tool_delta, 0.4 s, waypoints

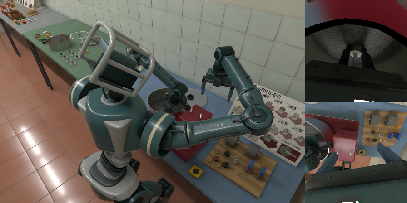R 272 606 747, 0 100 -1, 89 0 -45, 110. L 58 821 880, -27 92 29, -72 0 -69, 29. Base. Camera 952, -2 65 76, 100 4 0

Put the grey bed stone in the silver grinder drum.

R499500499500500500500 L500501501500500500519 B500500500
